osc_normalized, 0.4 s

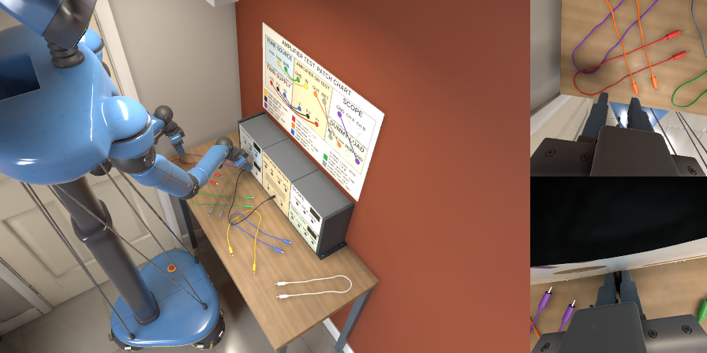R 570 80 60, 49 0 -87, 0 -100 0, 11. L 315 258 151, 14 0 -99, -1 -100 0, 30. Base. Camera 20 -981 1318, 35 57 -74, 85 -52 0

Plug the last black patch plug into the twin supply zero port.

[0.000, 0.000, 0.000, 0.000, 0.000, 0.000, 0.52, 0.000, 0.000, 0.000, 0.000, 0.000, 0.000, 0.35, 0.000, 0.000, 0.000]
